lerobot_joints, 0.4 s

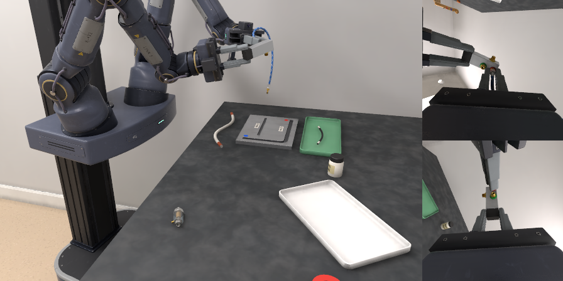R joints -13 43 26 129 10 -87 59, 494 36 282, 93 31 19, -14 -19 97, 28. L joints -44 21 -53 128 128 64 -148, 511 108 302, 80 -60 1, 60 79 -11, 12. Torso joints 476. Camera 892 -901 504, -43 80 -43, 88 47 -2
{"right_j1.pos": -13.4, "right_j2.pos": 43.2, "right_j3.pos": 26.0, "right_j4.pos": 129.0, "right_j5.pos": 10.1, "right_j6.pos": -87.2, "right_j7.pos": 59.3, "right_grip.pos": 25, "left_j1.pos": -43.6, "left_j2.pos": 20.7, "left_j3.pos": -53.4, "left_j4.pos": 128.4, "left_j5.pos": 128.4, "left_j6.pos": 63.6, "left_j7.pos": -148.5, "left_grip.pos": 11, "t1.pos": 476.0}

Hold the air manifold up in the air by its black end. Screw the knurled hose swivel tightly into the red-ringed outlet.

{"right_j1.pos": -13.3, "right_j2.pos": 43.3, "right_j3.pos": 26.0, "right_j4.pos": 129.2, "right_j5.pos": 9.7, "right_j6.pos": -87.5, "right_j7.pos": 59.7, "right_grip.pos": 0, "left_j1.pos": -45.8, "left_j2.pos": 21.4, "left_j3.pos": -56.0, "left_j4.pos": 128.3, "left_j5.pos": 128.3, "left_j6.pos": 64.1, "left_j7.pos": -156.6, "left_grip.pos": 25, "t1.pos": 476.0}
